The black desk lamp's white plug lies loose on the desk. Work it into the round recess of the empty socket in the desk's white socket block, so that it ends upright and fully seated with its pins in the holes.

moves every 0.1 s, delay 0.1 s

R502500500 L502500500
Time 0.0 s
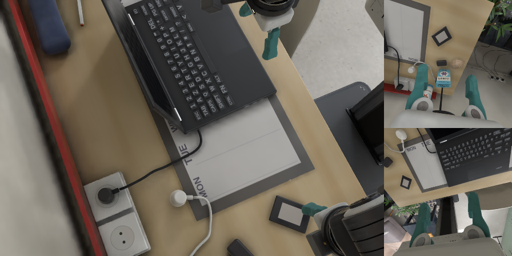C573 R530646336500600500460500591072e594555367 L555663256500600500540500408072e614562280

L500500501502497501500
L496500502505493501500
L492500504508489501500
L490500505510486502500
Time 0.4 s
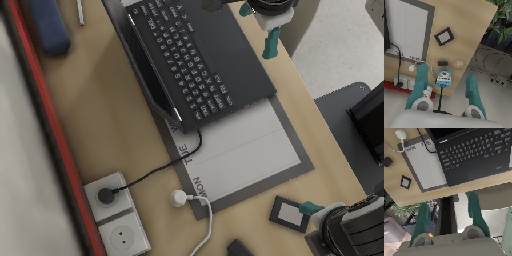C573 R530646336500600500460500592072e594555367 L553663256499600504546504411072e614563279

L489500506511484503500
R502500499 L488499506512483503500
L487499506512483503500
L487499506512483503500
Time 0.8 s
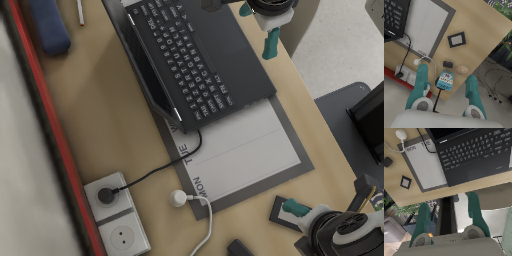C573 R530646336500600500460500592072e594555367 L547663259493598520566520428072e611565275

L488499506512483503500
L488499506512483503500
L488499506512483502500
L487499506512483502500
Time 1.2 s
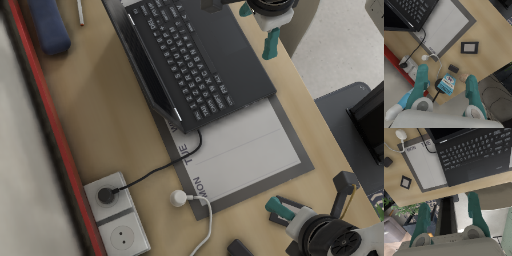C573 R530646336500600500460500592072e594555367 L542662262484593532579531447072e610567273

L487499506512483503500
L487499506512483503500
L488499505512483503500
L487498505512482503500
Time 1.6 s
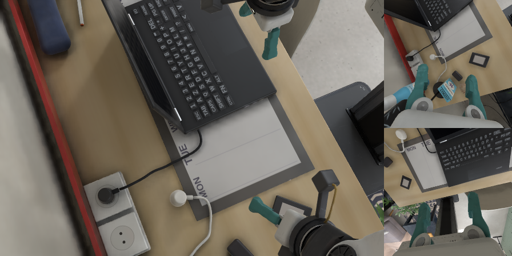C573 R530646336500600500460500592072e594555367 L535662265471586543588541477072e609569269

L487499506512482503500
L487499506512483503500
L488499505511483503500
L488498505511483503500
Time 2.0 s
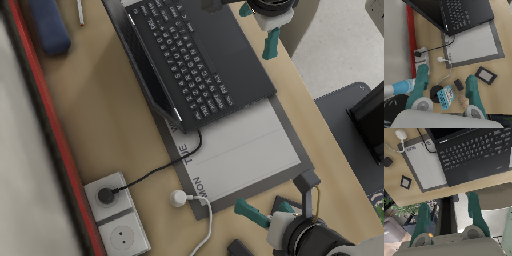C573 R530646336500600500460500592072e594555367 L529661267457577547589545506072e609571267

L487498505512483503500
L487499505512483503500
L487499505512483503500
L488499504512482503500
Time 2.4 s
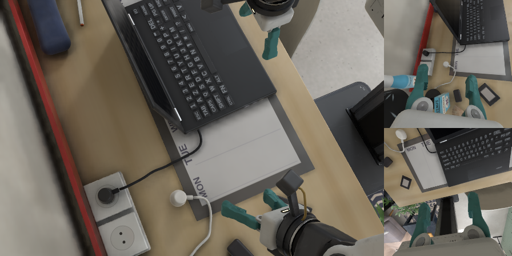C573 R530646336500600500460500592072e594555367 L523661269445569548584545531072e609572265

L488498504512482502500
L488498505512483502500
L488499505511483503500
L488499504511483503500
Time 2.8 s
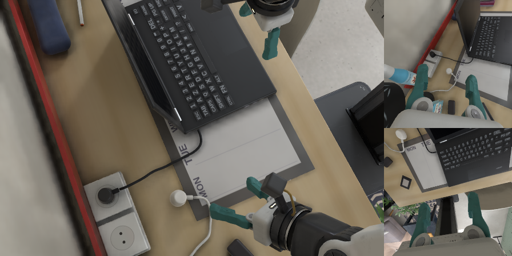C573 R530646336500600500460500592072e594555367 L518660271432559543571540558072e609573263

L488499504511483503500
L488499504512483503500
L488499504512482503500
L488499504511482502500
